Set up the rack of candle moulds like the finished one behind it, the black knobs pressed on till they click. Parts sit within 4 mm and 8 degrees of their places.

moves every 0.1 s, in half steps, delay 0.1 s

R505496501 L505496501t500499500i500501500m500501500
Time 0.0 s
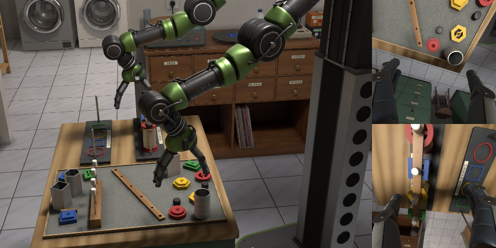C526 R455680675500600500406500465126t500425646i512574647m488574647e518595687 L502680541500600500594500535126t500575645i512426647m488426647e558589568

R503488501501500495500 L512498493500498500500t500491500i500509500m500509500
R500476500503500489500 L523500479500494500500t500488500i500512500m500512500
R485462498502500492500 L546506449500486500500t500489500i500511500m500511500
R469456495499502503500 L573512416502476499500t500489500i500511500m500511500
R438444491495504522500 L607518379502472499500t500489500i500511500m500511500
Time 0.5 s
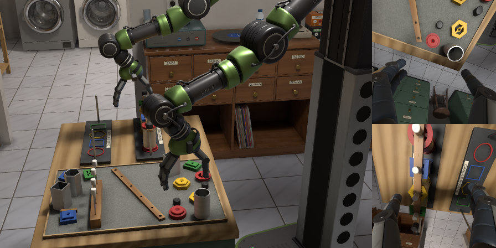C526 R454678675504600501407505465126t500425646i512574647m488574647e513589686 L504681538500600500592500538110t500564646i512437647m488437647e559590567

R410426487490504541500 L634520351503472501500t500489500i500511500m500511500
R391400487486506558500 L654514334503482505500t500489500i500511500m500511500
R389380490485506568500 L663504328505494511500t500496500i500503500m500503500
R403370498483508569500 L668490330504508514500t500482499i500514500m500514500
R426368505485508568500 L667474333502520515500t500498500i500502500m500502500
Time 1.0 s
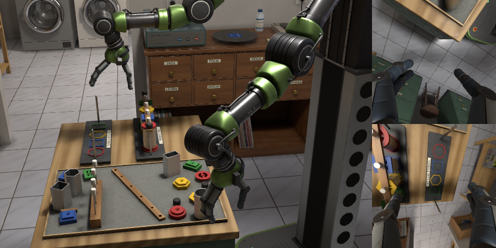C526 R431658673470595494410470469126t500425646i512574647m488574647e516593688 L534685503497600504585501552080t500549646i512452647m488452647e574594550

R457378514485508560500 L669456339500528512500t500482498i500515499m500515499
R486390520486508558500 L668440346499532510500t500505500i500498500m500498500
R519416528488508549500 L672426356499532505500i500497500m500497500
R549446534488508542500 L675414365498532504500
R582490539490508530500 L679402375497530499500
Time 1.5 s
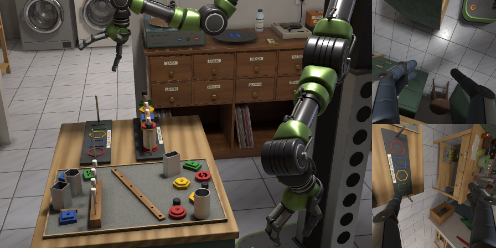C526 R424634676433573489430432479126t500425646i512574647m488574647e529606693 L569675468489599507593508535070t500544646i512457647m488457647e593591534

R611534545493508519500 L681396385496526498500
R637578548494508506500 L682388396497522495500
R653610547497508495500 L682382406496518493500
R663628544498508485500 L680380419495514491500
R665634540499508479500 L672382433494510490500
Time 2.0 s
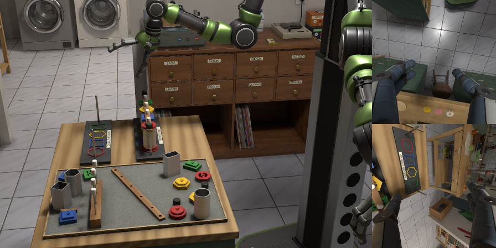C526 R450645684426566490435425486126t500425646i512574647m488574647e558621699 L608652443492599507598507518074t500546646i512455647m488455647e609582522

R661628538502506476500 L660390447494506490500
R655618535502506476500 L646398458495502491500
R643602530502504476500 L627410470493498492500
R631588526500504477500 L610420477494496494500
R614572522500504481500 L590434487494496494500
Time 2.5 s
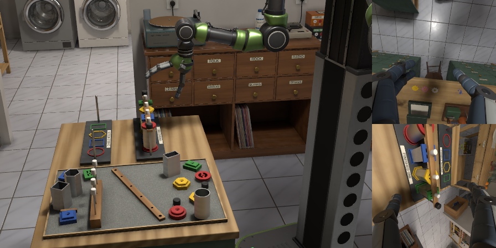C526 R481669690436577493424436489126t500425646i512574647m488574647e588625703 L638632432497600504599503515074t500546646i512455647m488455647e624572514

R600560519501504483500 L574444490495496496500
R584548515501504486500 L553460496
R568538512502502487500 L538470498496498498500
R553528510499502491500 L520484502
R536518509 L509492504
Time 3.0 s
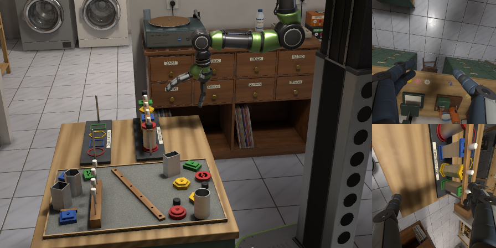C526 R503682694446584495416446491126t500425646i512574647m488574647e603624704 L654621429499600500599501517074t500546646i512455647m488455647e631567512

R520510506500500496500
R509504504501500497500
hold
hold
hold
hold
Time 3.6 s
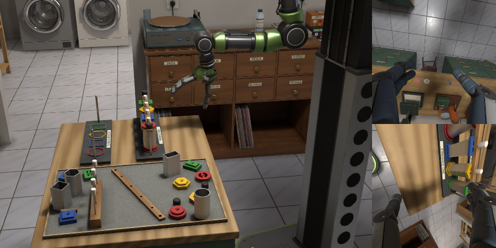C526 R507685694449586495415449491126t500425646i512574647m488574647e607623705 L655621429500600500599500517074t500546646i512455647m488455647e631568513

hold
R502498503 L502496508
hold
L502496508
R500500504
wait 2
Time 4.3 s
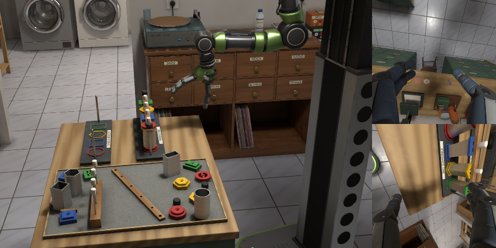C526 R508685694449586495415449491126t500425646i512574647m488574647e607623705 L655620430500600500599500517074t500546646i512455647m488455647e631569513

hold
B500500497
B500501490
B500501481
B500502473
B500502465
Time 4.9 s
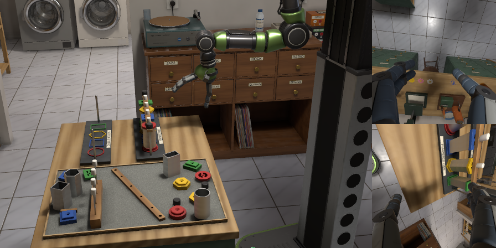C526 R509685698449586497414449494126t500425646i512574647m488574647e608623705 L647620428500600500599500514074t500546646i512455647m488455647e628569513

B500503457
B500504449
B500505443
B500505436
B500505430
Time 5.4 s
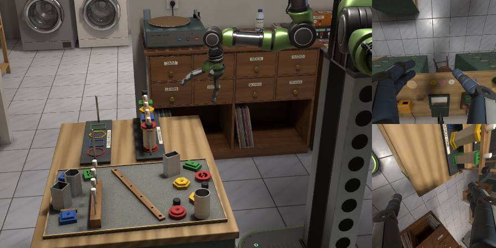C526 R517685714449586505415449507126t500425646i512574647m488574647e616623705 L612620426500600500600500499074t500546646i512455647m488455647e605569512

L502496503 B500505425
R502500503 B500505422
B501506418
B501506415
B500506413
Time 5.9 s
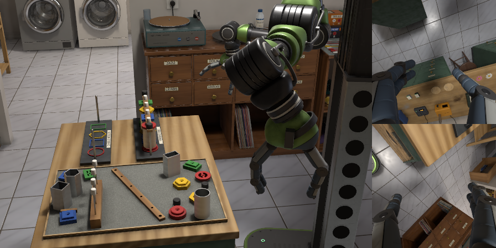C526 R539685740452586520421449532126t500425646i512574647m488574647e630623703 L545620437500600500595500469074t500546646i512455647m488455647e567569520

B500506412
B500507412
B501507413
B500506415
B500505418
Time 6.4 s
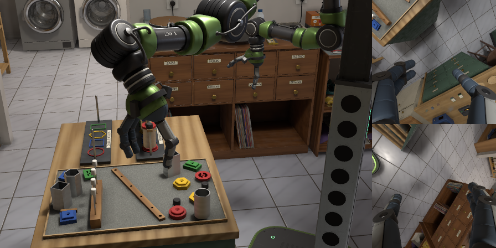C526 R569685759461586533434449555126t500425646i512574647m488574647e644623696 L481620469500600500581500441074t500546646i512455647m488455647e528568541

B500505421
B501506425
B500505430
B500505436
B500504442
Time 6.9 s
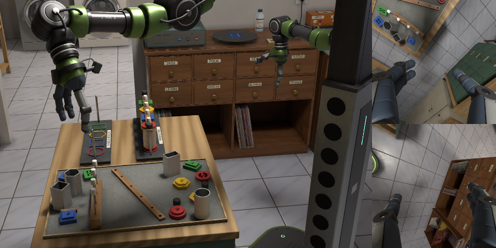C526 R599685768471586543452449571126t500425646i512574647m488574647e654623686 L436620512500600500562500422074t500546646i512455647m488455647e500569570

B500504449
B500503457
B500503465
B500502472
B500501481
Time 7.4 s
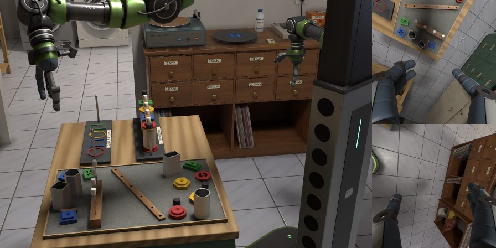C526 R618685768478586547464449578126t500425646i512574647m488574647e659623678 L416620542500600500549500413074t500546646i512455647m488455647e487569591

B500500490
hold
hold
hold
hold
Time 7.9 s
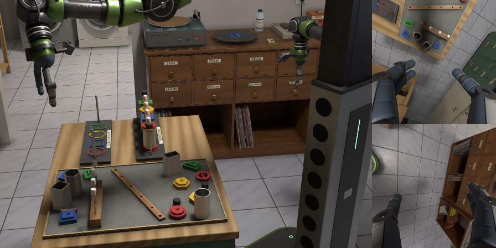C526 R621685768480586547466449579126t500425646i512574647m488574647e660623677 L413620548500600500546500411074t500546646i512455647m488455647e485569595

hold
hold
R503506501 L504502500
R504514500e500516500 L504512500e499512498
R504528500e502530499 L504526500e499526498
R503540498e502546499 L504540500e499542498
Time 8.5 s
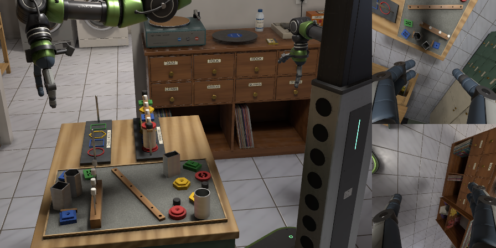C526 R621686768480586547466449579126t500425646i512574647m488574647e660623677 L413622547500600500546500411074t500546646i512455647m488455647e485569595

R502552499e500550500 L504548500e499548498
R502562499e501552502 L504560500e500550500
R503562501e501552502 L504562500e500550500
R503558501e500552500 L504556500e500548500
R503552501e500552500 L504550500e499548498
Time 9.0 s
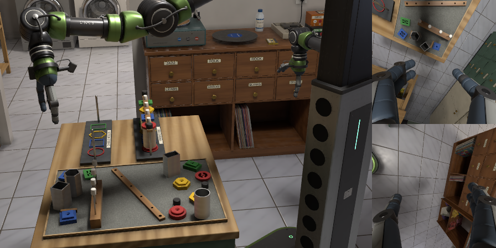C526 R621698768480586547466449579126t500425646i512574647m488574647e660634677 L413634547500600500546500411074t500546646i512455647m488455647e485579595

R503552501e500552500 L504548500e497548499
R503550501e500552500 L504548500e497548499
R502550499e500552500 L503548501e498548501
R502552499e500552500 L503550501e498548501
R502550499e502552499 L503548501e498550501
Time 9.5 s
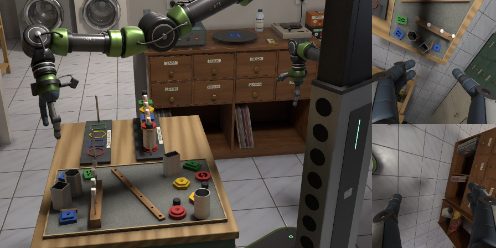C526 R621710768480586547466449579126t500425646i512574647m488574647e660645677 L413645547500600500546500411074t500546646i512455647m488455647e485591595

R503552501e500552500 L504550500e500550500
R503552501e500552500 L504548500e500550500
R503552501e500552500 L504550500e500550500
R502550499e502552499 L504548500e499550498
R502550499e502552499 L504550500e499550498
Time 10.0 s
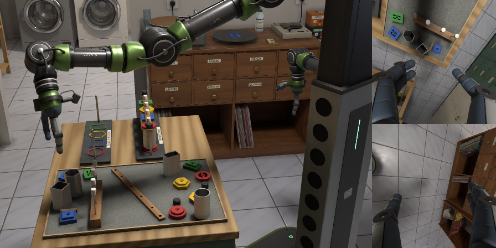C526 R621721768480586547466449579126t500425646i512574647m488574647e660656677 L413656547500600500546500411074t500546646i512455647m488455647e485602595

R502552499e502552499 L503550501e499548498
R503552501e500552500 L503550501e497548499
R503552501e500552500 L503548501e497548499
R503548501e500552500 L504546500e500550500
R503542501e502552499 L504540500e499550498
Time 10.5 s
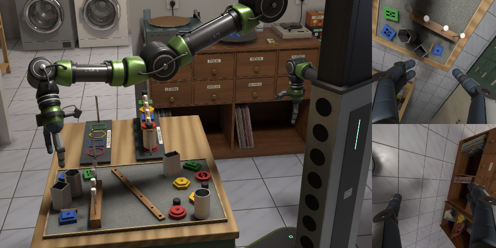C526 R621732768480586547466449579126t500425646i512574647m488574647e660667677 L413668547500600500546500411074t500546646i512455647m488455647e485613595

R502530499e502544499 L504528500e499542498
R503518498e502528499 L504514500
hold
hold
hold
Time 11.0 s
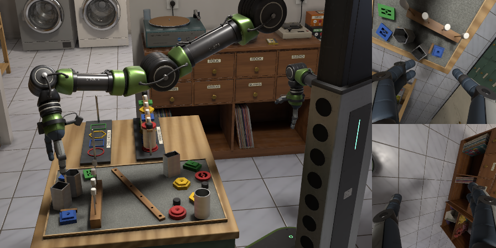C526 R621737768480586547466449579126t500425646i512574647m488574647e660676677 L413672547500600500546500411074t500546646i512455647m488455647e485621595

R503498501 L503498501
R501486502e500486500 L503486501e497482499
R501470502e500470500 L503470501e497466499
R503458501e500456500 L503456501e499452498
R502460499e500456500 L504456500e500454500
R503474498e500470500 L504470500e500468500
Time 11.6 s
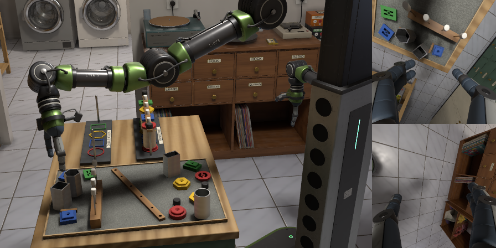C526 R621734768480586547466449579126t500425646i512574647m488574647e660672677 L413670548500600500546500411074t500546646i512455647m488455647e485617595

R502488499
hold
hold
hold
hold
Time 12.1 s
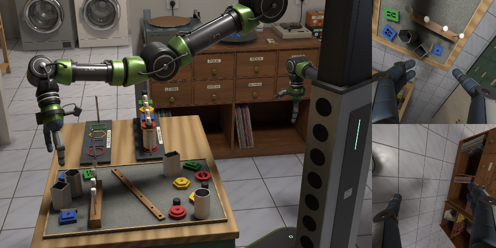C526 R621730768480586547466449579126t500425646i512574647m488574647e660668677 L413665547500600500546500411074t500546646i512455647m488455647e485613595

L504498500499492505500
L507500500496480512500
L507506500490462525500
L509510499487446536500
L510514501488434549500
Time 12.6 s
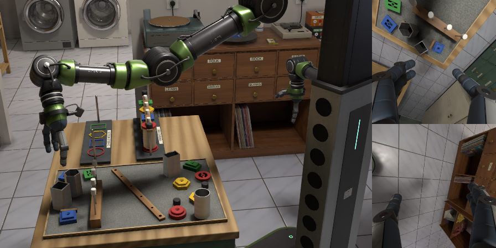C526 R621730768480586547466449579126t500425646i512574647m488574647e660668677 L413666547491599496558502419074t500546646i512455647m488455647e487617596

L510514501490428557500
L510516501496426563500
L509516499502426564500
L511518498509426565500
L509520499517426562500
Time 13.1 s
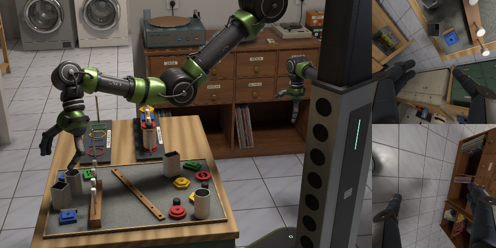C526 R621730768480586547466449579126t500425646i512574647m488574647e660668677 L414669547460589479584527453074t500546646i512455647m488455647e499636599

L508520498529426555500
L507520496539426549500
L504518495548426541500
L507520496554426535500
L505518497559426527500
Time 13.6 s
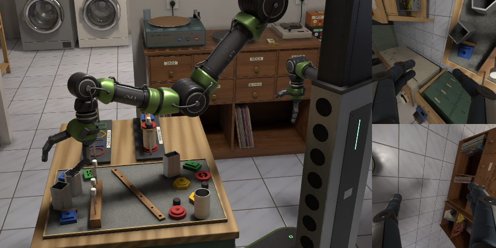C526 R621730768480586547466449579126t500425646i512574647m488574647e660668677 L414674546442575468574565518074t500546646i512455647m488455647e508644599

L504518495561426524500
L502516496562424516500
L504518495563424511500
L504516495561422507500
L504516495560420506500
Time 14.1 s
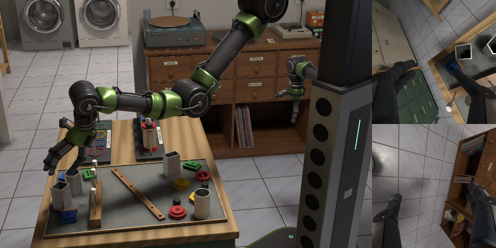C526 R621730768480586547466449579126t500425646i512574647m488574647e660668677 L414678546449581471537551578074t500546646i512455647m488455647e509643593

L502518496556418503500
L502518496555418502500
L502516496551416499500
L504516495548414499500
L502516496543412497500
